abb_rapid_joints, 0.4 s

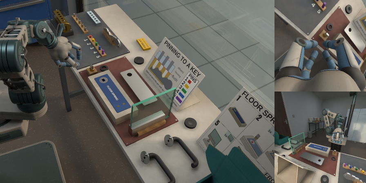R joints 25 -98 -30 147 37 40 127, 433 102 116, 51 12 -85, 13 -99 -6, 29, tips 0 -24 158, 24 0 157, 0 24 157, -24 0 157. Torso joints 528. Base. Camera 248 -873 984, 32 59 -74, 91 -41 7
MoveAbsJ [24.6,-98.4,-30.0,146.8,36.9,39.9,127.3], vmax, fine, tool0;
g_MoveTo 28.7;
Set_thumb [0.0,-24.0,157.7];
Set_index [23.8,0.0,157.4];
Set_middle [0.0,23.7,157.3];
Set_ring [-23.7,0.0,157.4];
Set_torso [528.1];
Set_base [0.0,0.0,0.0];

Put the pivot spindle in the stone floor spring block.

MoveAbsJ [24.5,-99.2,-30.2,147.0,37.5,40.1,127.5], vmax, fine, tool0;
Set_thumb [0.0,-23.6,157.9];
Set_index [24.0,0.0,157.9];
Set_middle [0.0,23.8,157.9];
Set_ring [-23.9,0.0,157.9];
Set_base [55.5,0.0,0.0];
